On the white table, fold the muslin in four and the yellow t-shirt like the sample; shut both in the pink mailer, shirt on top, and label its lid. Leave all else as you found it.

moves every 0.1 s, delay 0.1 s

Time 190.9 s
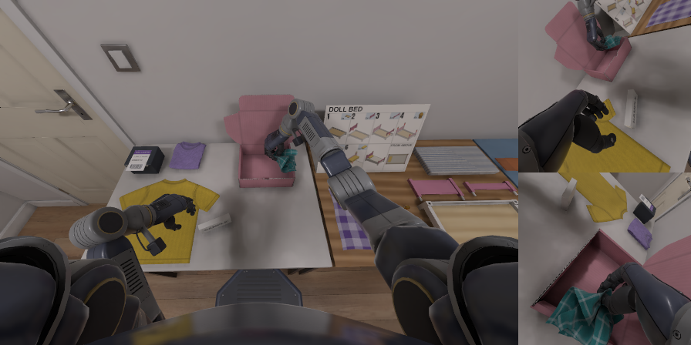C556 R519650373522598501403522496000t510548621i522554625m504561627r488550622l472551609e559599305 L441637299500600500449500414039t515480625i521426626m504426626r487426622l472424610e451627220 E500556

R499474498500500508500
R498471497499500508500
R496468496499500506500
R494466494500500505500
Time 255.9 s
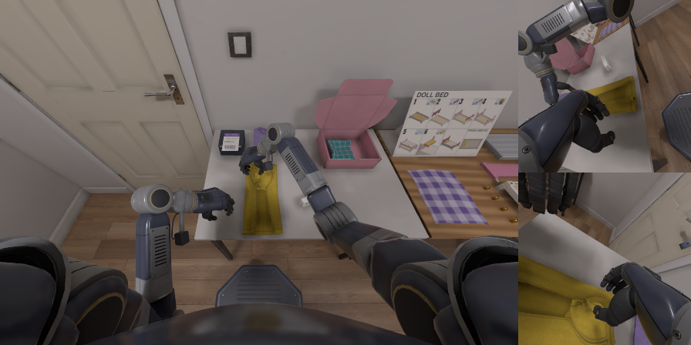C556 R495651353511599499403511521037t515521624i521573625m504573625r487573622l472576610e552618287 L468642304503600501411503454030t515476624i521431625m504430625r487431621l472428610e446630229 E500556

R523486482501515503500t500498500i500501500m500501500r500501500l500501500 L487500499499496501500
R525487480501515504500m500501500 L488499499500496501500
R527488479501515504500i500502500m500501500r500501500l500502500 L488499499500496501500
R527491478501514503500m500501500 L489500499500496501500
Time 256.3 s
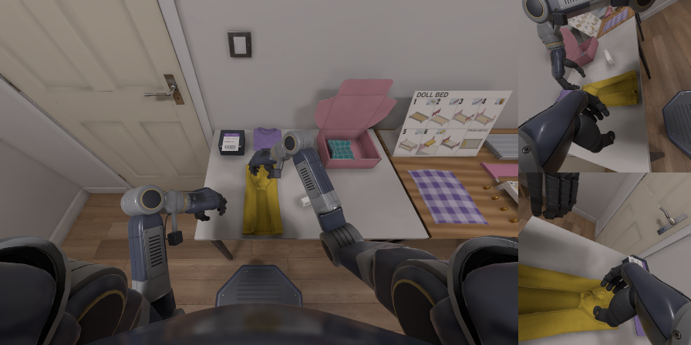C556 R504644345504600499410504543040t515519624i521574625m504574625r487575622l472577610e555625274 L462642305501600500414501449030t515476624i521431625m504430625r487431621l472428610e447630229 E500556

R525495478501514503500t500498500m500502500r500502500 L490500500500496501500
R523498478500515502500m500501500 L490500500499496501500
R522499478500515500500i500501500m500501500l501501500 L491499499500497500500
R522500477500515499500 L491499499500497500500
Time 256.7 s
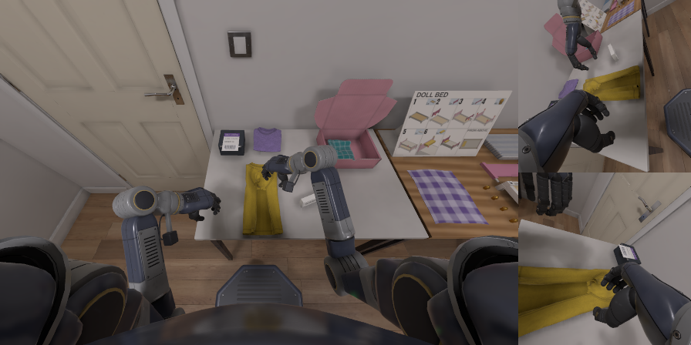C556 R515642336499600500422500562043t515518624i521576625m504576625r487576622l472578610e556630259 L457642305500600499417500444030t515476624i521431625m504430625r487431621l472428610e447630230 E500556

R522500476500515499500t500499500m500501500r500501500l500501500 L492500499500497500500
R521500476500514500500 L493500499500497500500
R519500477500513500500i500501500m500501500r500501500l500501500 L494500499500497500500
R517500479499511500500 L495499499
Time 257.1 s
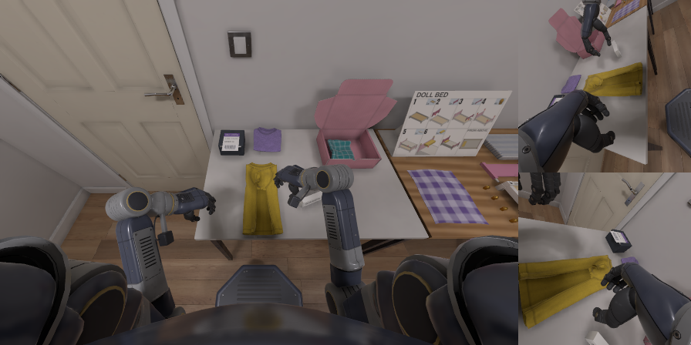C556 R525642326500600501437499578045t515517624i521577625m504577625r487577622l472579610e554631243 L453642305500600500420500440030t515476624i521431625m504430625r487431621l472428610e448630230 E500556

R515500481499510499500t501499501m500501500r500501500 L496499499500498501500
R514500484500509499500 L496500500
R512499486500507500500t500499500 L497500500500499500500
R509499488500505500500 L498500499
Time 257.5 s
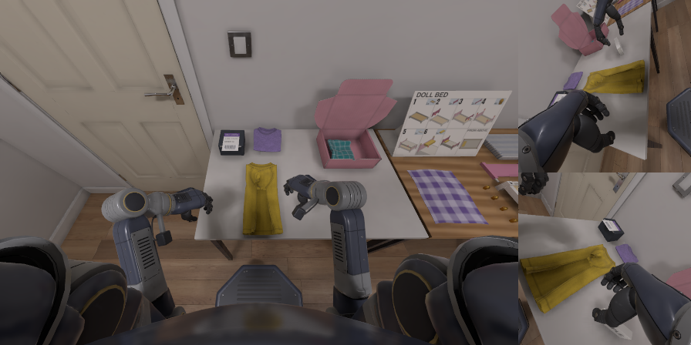C556 R532642318500600500451500587047t515516625i522577625m504578625r487578622l473580610e551630231 L451642305500600499422499438030t515476624i521431625m504430625r487431621l472428610e448630230 E500556

R507500490500504500500i499501501l500501500 L499499499500499500500
R506500492500504500500 L499499499
R504500494 L499499499501499500500
R502500497500501500500
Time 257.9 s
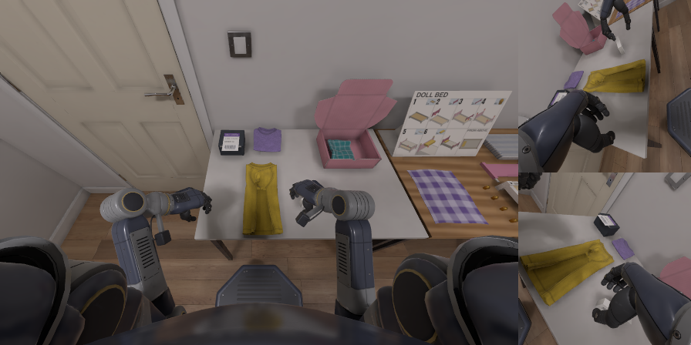C556 R535642314500600500457500590048t515515624i521578626m504578625r487578622l473581610e549628225 L450642305500600499423499437030t515476624i521431625m504430625r487431621l472428610e448630230 E500556

L500500499500500500500
hold
hold
R497500498500501500500
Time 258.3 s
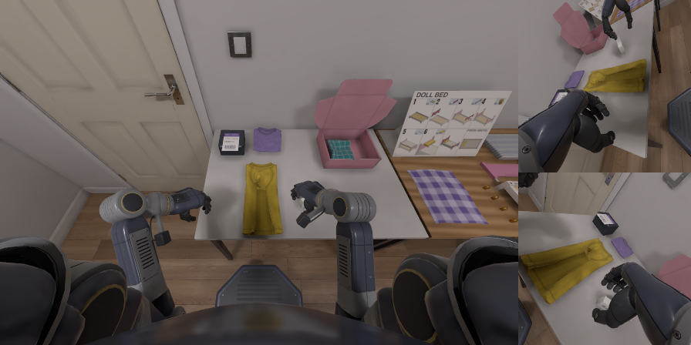C556 R536642313500600500458500591048t515515624i521578626m504578625r487578622l473581610e548628224 L450642305500600500423500436030t515476624i521431625m504430625r487431621l472428610e448630230 E500556

R494501496500502500500
R489503495500504500500
R484506494501506500500
R481508493501507500500e499494483
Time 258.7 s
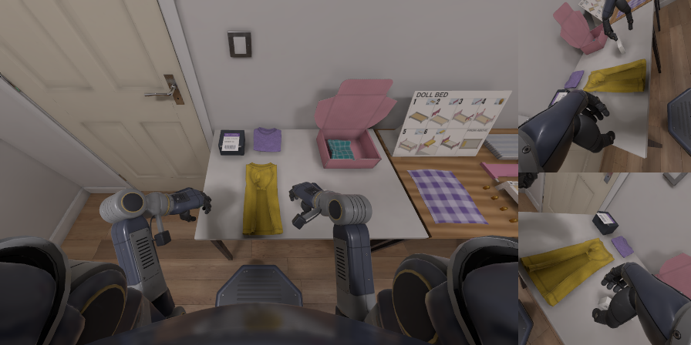C556 R533643313500600500461500592048t515515624i521578626m504578625r487578622l473581610e549627222 L450642305500600500423500436030t515476624i521431625m504430625r487431621l472428610e448630230 E500556

R479509493501507500500
R479509493501508500500
R479510493501508500500
R479511494501508501500
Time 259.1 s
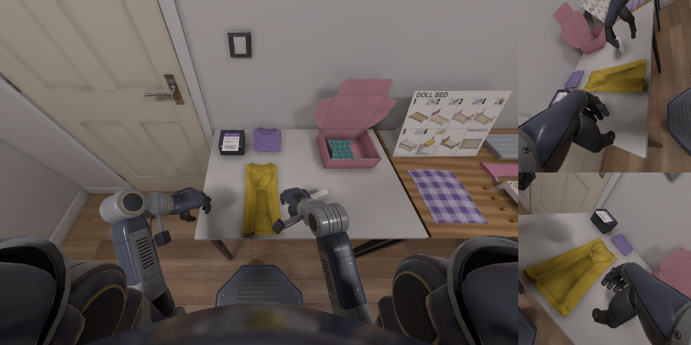C556 R524647310500600501472499596048t515515624i521578626m504578625r487578622l473581610e549625215 L450642305500600500423500436030t515476624i521431625m504430625r487431621l472428610e449630230 E500556

R480511494501508501500
R480511493501508500500
R480512493501507500500
R479512494501507500500
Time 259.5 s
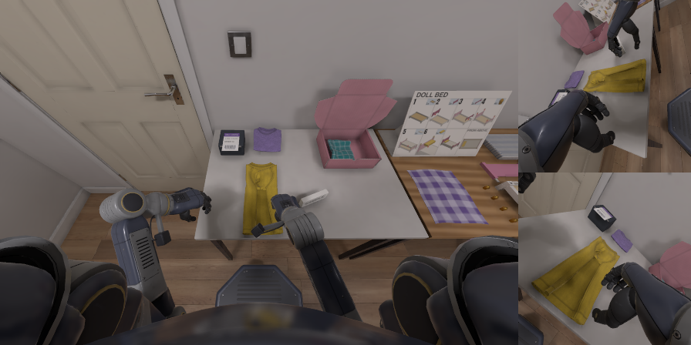C556 R515652307500600502484498599048t515515624i521578626m504578625r487578622l473581610e550624213 L450642305500600500423500436030t515476624i521431625m504430625r487431621l472428610e449630230 E500556

R478513494501507500500
R478514494500506500500
R481515495500506500500
R487516496500506500500
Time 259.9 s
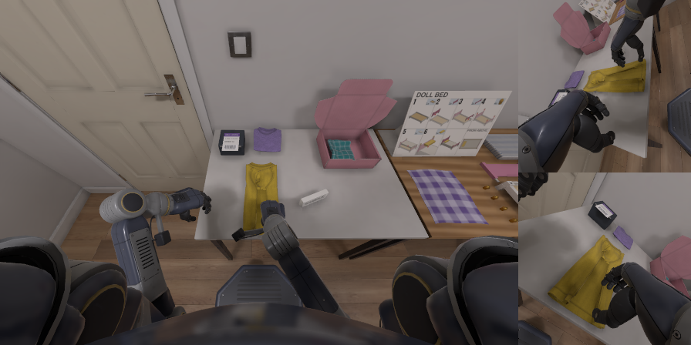C556 R505658305500600503494497600048t515515624i521578626m504578625r487578622l473581610e551625214 L450642305500600500423500436030t515476624i521431625m504430625r487431621l472428610e449630230 E500556

R493518497500505501500
R497519498
R500518499
R500514499
